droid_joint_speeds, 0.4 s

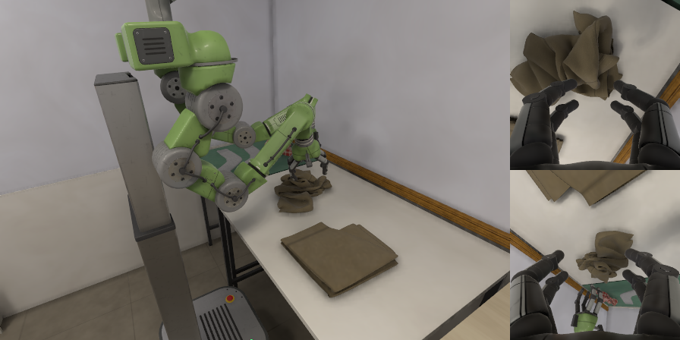R joints -2 -42 76 97 139 140 -18, 432 -132 241, 33 23 -91, -85 49 -19, 89, tips 18 -53 147, 18 52 146, -18 52 146, -18 -52 146. L joints -12 24 32 58 124 141 -27, 613 96 167, 8 1 -100, 95 29 8, 53, tips 18 34 146, 18 -34 147, -18 -34 147, -18 34 146. Torso joints 762. Base. Camera -119 -820 684, 39 81 -44, 89 -46 -6

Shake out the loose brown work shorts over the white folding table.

[0.00, -0.10, 0.15, -0.09, 0.05, -0.07, 0.04, 0.29, 0.000, 0.000, 0.000, 0.000, 0.000, 0.000, 0.000, 0.000, 0.000, 0.000, 0.000, 0.000, 0.02, 0.24, -0.28, -0.19, 0.14, -0.11, 0.14, 0.59, 0.000, 0.000, 0.000, 0.000, 0.000, 0.000, 0.000, 0.000, 0.000, 0.000, 0.000, 0.000, -0.008, 0.000, 0.000, 0.000]
